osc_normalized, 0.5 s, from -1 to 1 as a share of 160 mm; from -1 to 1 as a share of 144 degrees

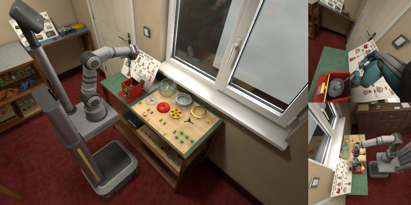R 458 117 1114, -17 11 -98, 59 81 -1, 7, tips 15 25 91, 15 54 92, 6 37 62. Base. Camera -182 -845 1920, 47 49 -74, 73 -69 0

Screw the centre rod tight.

[0.000, 0.001, -0.001, 0.002, 0.001, 0.249, 0.93, 0.000, 0.000, 0.001, 0.009, -0.056, 0.001, 0.000, 0.000, 0.000, 0.000, 0.000, 0.000]
